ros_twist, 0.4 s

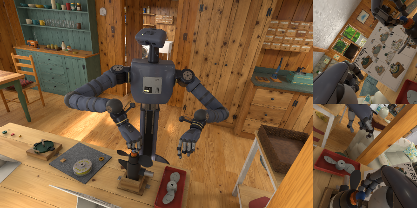R 543 -84 244, 0 0 -100, 60 80 0, 11, tips 16 31 125, 24 59 126, 5 55 125, -10 43 56, -22 42 51. L 586 150 243, 50 -7 -86, -62 67 -42, 40, tips 16 -9 115, 15 -84 117, 6 -43 74, -10 -40 66, -21 -39 59. Base. Camera 1160 -40 806, -89 6 -46, 4 100 7

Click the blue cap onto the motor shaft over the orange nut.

right_twist: {linear: {x: 0.000, y: 0.000, z: -0.024}, angular: {x: 0.00, y: 0.00, z: 0.00}}
right_gripper: {position: 0.000}
right_thumb: {thumb_x: 0.001, thumb_y: 0.012, thumb_z: -0.006}
right_index: {index_x: -0.001, index_y: -0.003, index_z: -0.002}
right_middle: {middle_x: -0.001, middle_y: -0.002, middle_z: -0.003}
right_ring: {ring_x: 0.000, ring_y: 0.000, ring_z: 0.000}
right_little: {little_x: 0.000, little_y: 0.000, little_z: 0.000}
left_twist: {linear: {x: 0.000, y: 0.000, z: 0.000}, angular: {x: 0.00, y: 0.00, z: 0.00}}
left_gripper: {position: 0.040}
left_thumb: {thumb_x: 0.000, thumb_y: 0.000, thumb_z: 0.000}
left_index: {index_x: 0.000, index_y: 0.000, index_z: 0.000}
left_middle: {middle_x: 0.000, middle_y: 0.000, middle_z: 0.000}
left_ring: {ring_x: 0.000, ring_y: 0.000, ring_z: 0.000}
left_little: {little_x: 0.000, little_y: 0.000, little_z: 0.000}
cmd_vel: {linear: {x: 0.000, y: 0.000}, angular: {z: 0.000}}
